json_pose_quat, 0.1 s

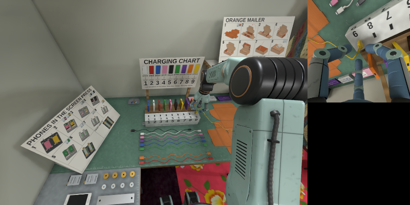R 514 -156 138, 1 -5 -100, 89 45 -2, 33, tips 0 -24 146, 21 12 146, -21 12 146. Base. Camera 55 201 695, 70 -8 -71, -12 -99 0
{"arm": {"position": [0.514, -0.156, 0.138], "rotation": [0.018, 0.525, 0.851, -0.020], "gripper": 0.033, "thumb": [0.000, -0.024, 0.146], "index": [0.021, 0.012, 0.146], "middle": [-0.021, 0.012, 0.146]}, "base": [0.000, 0.000, 0.000]}

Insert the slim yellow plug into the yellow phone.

{"arm": {"position": [0.513, -0.141, 0.164], "rotation": [0.017, 0.551, 0.834, -0.021], "middle": [-0.021, 0.012, 0.147]}}
